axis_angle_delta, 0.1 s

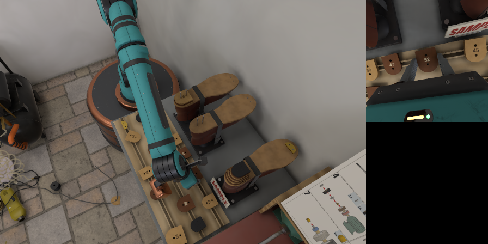R 758 -134 789, 6 40 -91, 99 -15 0, 52. Camera 982 -348 1707, -40 31 -86, 61 79 0

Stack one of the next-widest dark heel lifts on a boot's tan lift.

position: -0.7 0.0 2.2; gripper: 5.0
